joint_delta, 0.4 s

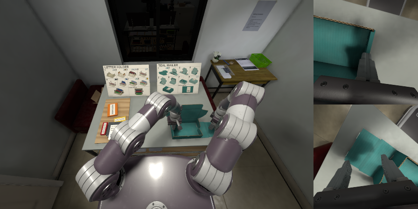R joints 35 51 19 85 -7 26 -74, 399 -445 96, -5 -3 -100, -71 70 1, 70. L joints -43 67 3 77 7 36 39, 394 -142 79, -10 -2 -100, -4 100 -1, 0. Torso joints 854. Base. Camera 14 -4 872, 61 -2 -79, -4 -100 0

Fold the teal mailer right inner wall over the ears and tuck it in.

R539568472412493557635500 L501514500488506499493501 B500500500
